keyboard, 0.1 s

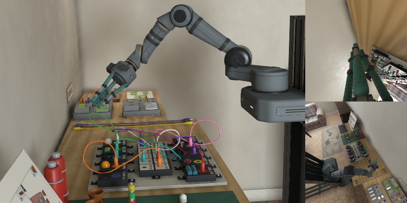R -237 374 1738, -62 58 -53, 39 81 43, 23. Camera 515, -1 21 98, 100 3 0

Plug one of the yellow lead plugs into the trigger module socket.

> a5 f5 w15 k1 e4 j1
